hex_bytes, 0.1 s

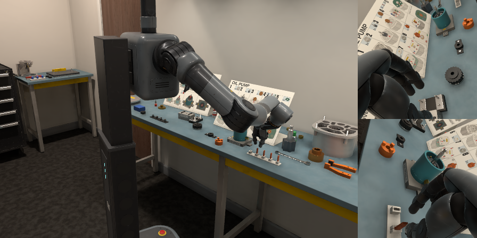R 385 552 1222, -2 100 8, -27 -8 96, 5, tips 17 31 123, 25 62 125, 6 44 75, -13 40 67. L 18 404 1680, 0 100 -1, -94 0 33, 35, tips 17 -21 124, 26 -72 125, 6 -72 125, -13 -41 67. Base. Camera 1443, 0 34 94, 100 -1 0

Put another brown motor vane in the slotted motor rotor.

7F58028697E6809801F29800800800800800800800800800800800800800800800800800800A2B800800800800800800800800800800800800800800800
